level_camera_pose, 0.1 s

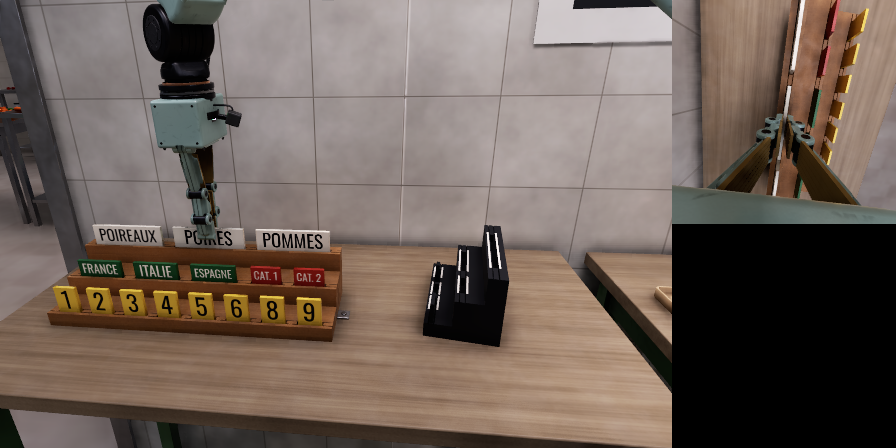R -252 315 767, 0 100 0, -12 0 -99, 5. Base. Camera 455, -1 38 93, 100 2 0
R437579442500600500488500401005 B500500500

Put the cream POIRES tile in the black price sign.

R437577442500600500488500401000
